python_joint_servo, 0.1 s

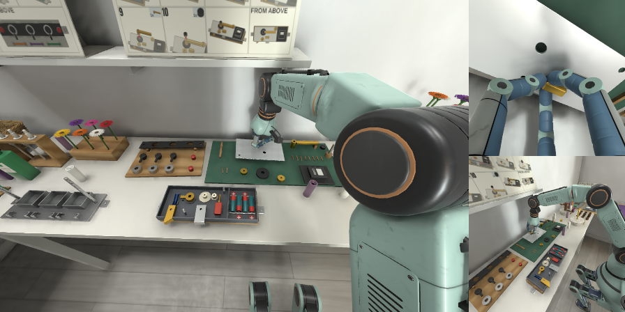R joints -14 20 72 -2 64 -75, 599 137 46, 17 6 -98, 2 100 7, 7, tips 0 -9 145, 10 3 145, -14 6 146. Torso joints 22. Base. Head 3 45. Camera 104 214 468, 70 3 -71, 5 -100 0
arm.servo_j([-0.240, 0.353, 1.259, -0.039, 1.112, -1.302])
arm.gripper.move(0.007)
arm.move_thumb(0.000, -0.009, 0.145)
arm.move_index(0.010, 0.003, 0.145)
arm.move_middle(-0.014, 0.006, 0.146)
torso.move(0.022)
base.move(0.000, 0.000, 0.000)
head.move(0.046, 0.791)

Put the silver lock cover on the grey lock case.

arm.servo_j([-0.247, 0.300, 1.327, -0.059, 1.029, -1.289])
arm.gripper.move(0.003)
arm.move_thumb(0.000, 0.004, 0.138)
arm.move_index(-0.015, -0.003, 0.129)
arm.move_middle(0.012, -0.005, 0.129)
